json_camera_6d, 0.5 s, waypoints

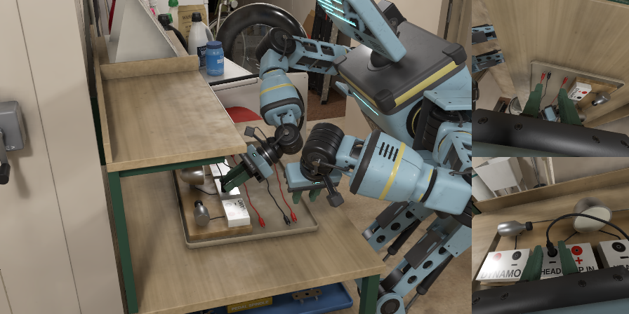R -25 73 1479, -81 58 0, -32 -44 84, 28. L 155 91 1241, -8 54 84, -98 11 -16, 28. Base. Camera 814, -2 -89 -46
{"right": {"position": [-0.025, 0.073, 1.479], "rotation": [-0.491, -0.681, -0.543, -0.316, -0.441, 0.840], "gripper": 0.028}, "left": {"position": [0.155, 0.091, 1.241], "rotation": [0.183, 0.835, -0.519, -0.980, 0.114, -0.163], "gripper": 0.028}, "base": [0.000, 0.000, 0.000]}

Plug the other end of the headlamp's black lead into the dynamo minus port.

{"right": {"position": [0.014, 0.022, 1.487], "rotation": [-0.623, -0.680, -0.388, -0.186, -0.353, 0.917], "gripper": 0.028}, "left": {"position": [0.155, 0.091, 1.241], "rotation": [0.183, 0.836, -0.518, -0.980, 0.115, -0.161], "gripper": 0.028}, "base": [0.000, 0.000, 0.000]}
